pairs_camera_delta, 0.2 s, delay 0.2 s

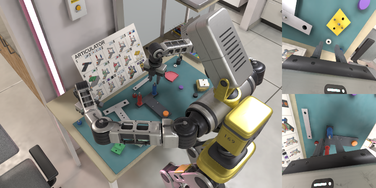R 72 -73 1371, 1 64 77, 88 36 -31, 32. L -263 107 1318, 1 64 77, -64 59 -49, 38. Base. Camera 1138, -1 -64 -77

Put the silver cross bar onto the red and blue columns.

R: position x=-26 y=-33 z=+11 rotation rx=-0.1 ry=+3.8 rz=+4.6 grip=+10 | L: position x=+0 y=+0 z=+0 | base forward=+0 left=+0 turn_left=+0.0
